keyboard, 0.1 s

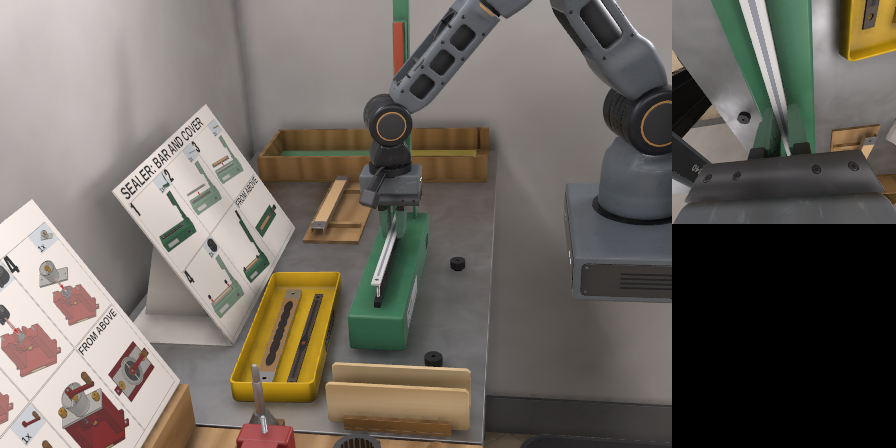R 51 601 1264, 1 100 0, -98 1 21, 13. Base. Camera 1559, -3 42 91, 100 8 0

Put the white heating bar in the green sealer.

> f2 x13
